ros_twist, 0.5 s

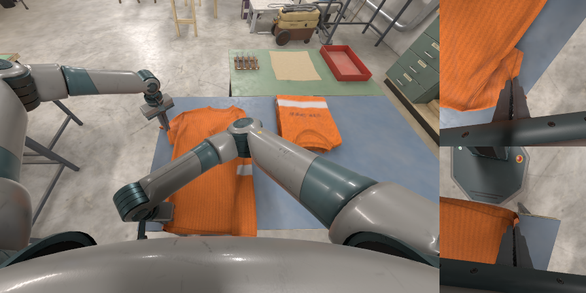R 226 204 844, 0 0 -100, -1 100 0, 2. L 647 265 857, 0 0 -100, -68 74 0, 3. Base. Head 0 57. Camera 126 3 1501, 54 0 -84, 0 -100 0

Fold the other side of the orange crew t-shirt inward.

right_twist: {linear: {x: 0.000, y: -0.012, z: 0.008}, angular: {x: 0.07, y: 0.00, z: 0.00}}
right_gripper: {position: 0.000}
left_twist: {linear: {x: 0.000, y: -0.021, z: 0.014}, angular: {x: 0.05, y: -0.02, z: -0.13}}
left_gripper: {position: 0.000}
cmd_vel: {linear: {x: 0.000, y: 0.000}, angular: {z: 0.000}}
head: {pan: 0.00, tilt: 0.00}
